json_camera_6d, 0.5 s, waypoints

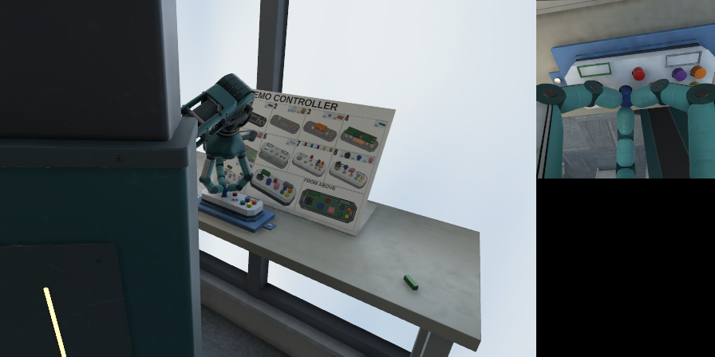R -105 28 745, -6 92 39, 34 39 -86, 12, tips 0 -13 136, 13 8 136, -12 7 136. Base. Camera 376, 6 -92 -38
{"arm": {"position": [-0.105, 0.028, 0.745], "rotation": [0.939, -0.077, 0.336, 0.339, 0.385, -0.858], "gripper": 0.012, "thumb": [0.000, -0.013, 0.136], "index": [0.013, 0.008, 0.136], "middle": [-0.012, 0.007, 0.136]}, "base": [0.000, 0.000, 0.000]}

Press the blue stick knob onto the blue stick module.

{"arm": {"position": [-0.106, 0.035, 0.747], "rotation": [0.939, -0.077, 0.337, 0.339, 0.385, -0.858], "gripper": 0.000, "thumb": [0.000, -0.008, 0.134], "index": [0.004, 0.003, 0.130], "middle": [-0.003, 0.002, 0.129]}, "base": [0.000, 0.000, 0.000]}
